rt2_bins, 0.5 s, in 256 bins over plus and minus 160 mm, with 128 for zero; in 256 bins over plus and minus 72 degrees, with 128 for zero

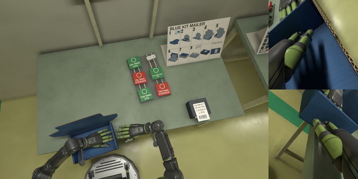R 349 -257 774, 2 36 -93, 7 93 36, 27, tips 55 104 74, 27 144 97, 3 147 109, -17 144 97, -39 123 85. L 341 -49 801, -1 1 -100, -16 99 1, 25, tips 56 -104 75, 27 -143 97, 10 -145 110, -17 -145 97, -40 -123 85. Base. Camera 252 -264 1945, 33 -7 -94, -21 -98 0

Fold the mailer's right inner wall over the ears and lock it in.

0 126 128 128 128 128 128 167 128 128 128 128 128 128 128 132 122 128 128 128 128 128 128 127 132 120 130 128 127 170 128 128 128 128 128 128 121 125 125 128 128 128 128 128 128 128 128 128
